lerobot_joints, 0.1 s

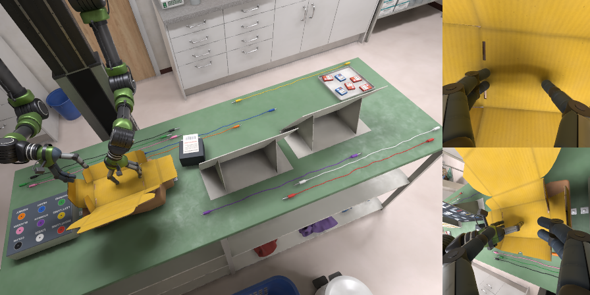R joints 2 5 110 67 -81 103, 563 -73 269, 36 46 -81, -8 -85 -51, 70, tips 0 -44 144, 12 43 146, -12 43 145. L joints -11 12 86 38 -85 95, 561 64 106, 14 0 -99, -6 -100 -1, 87, tips 0 52 145, 12 -51 147, -12 -53 146. Torso joints 786. Base. Camera 1289 302 1078, -57 17 -81, 41 91 -9
{"right_j1.pos": 2.0, "right_j2.pos": 4.6, "right_j3.pos": 109.8, "right_j4.pos": 66.7, "right_j5.pos": -81.3, "right_j6.pos": 102.6, "right_grip.pos": 55, "right_thumb_x.pos": 0.0, "right_thumb_y.pos": -43.7, "right_thumb_z.pos": 143.8, "right_index_x.pos": 11.5, "right_index_y.pos": 42.7, "right_index_z.pos": 145.6, "right_middle_x.pos": -11.5, "right_middle_y.pos": 43.2, "right_middle_z.pos": 145.4, "left_j1.pos": -10.9, "left_j2.pos": 12.2, "left_j3.pos": 85.6, "left_j4.pos": 38.0, "left_j5.pos": -85.1, "left_j6.pos": 95.4, "left_grip.pos": 69, "left_thumb_x.pos": 0.0, "left_thumb_y.pos": 51.9, "left_thumb_z.pos": 145.1, "left_index_x.pos": 11.5, "left_index_y.pos": -50.6, "left_index_z.pos": 147.0, "left_middle_x.pos": -11.5, "left_middle_y.pos": -52.8, "left_middle_z.pos": 146.2, "t1.pos": 786.2, "forward.pos": 0.0, "left.pos": 0.0, "turn_left.pos": 0.0}

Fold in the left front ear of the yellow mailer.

{"right_j1.pos": -3.5, "right_j2.pos": 9.9, "right_j3.pos": 109.1, "right_j4.pos": 51.8, "right_j5.pos": -91.7, "right_j6.pos": 107.9, "right_grip.pos": 55, "right_thumb_x.pos": 0.0, "right_thumb_y.pos": -43.7, "right_thumb_z.pos": 143.9, "right_index_x.pos": 11.5, "right_index_y.pos": 43.0, "right_index_z.pos": 145.6, "right_middle_x.pos": -11.5, "right_middle_y.pos": 44.0, "right_middle_z.pos": 145.5, "left_j1.pos": -6.8, "left_j2.pos": 8.6, "left_j3.pos": 95.5, "left_j4.pos": 44.2, "left_j5.pos": -89.7, "left_j6.pos": 96.9, "left_grip.pos": 71, "left_thumb_x.pos": 0.0, "left_thumb_y.pos": 52.9, "left_thumb_z.pos": 145.6, "left_index_x.pos": 11.5, "left_index_y.pos": -52.5, "left_index_z.pos": 147.0, "left_middle_x.pos": -11.5, "left_middle_y.pos": -52.7, "left_middle_z.pos": 146.4, "t1.pos": 786.4, "forward.pos": 0.0, "left.pos": 0.1, "turn_left.pos": 0.0}
